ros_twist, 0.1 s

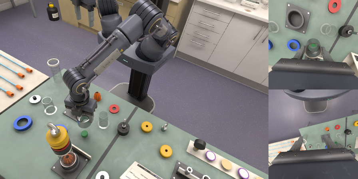R 346 -72 368, 0 0 -100, 0 100 0, 74. L 608 187 128, 0 0 -100, -40 92 0, 58. Camera 824 531 762, -58 -34 -74, -61 78 12

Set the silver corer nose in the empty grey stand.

right_twist: {linear: {x: 0.000, y: 0.000, z: 0.000}, angular: {x: 0.00, y: 0.00, z: 0.00}}
right_gripper: {position: 0.074}
left_twist: {linear: {x: -0.096, y: -0.211, z: -0.004}, angular: {x: 0.00, y: 0.00, z: 0.00}}
left_gripper: {position: 0.047}
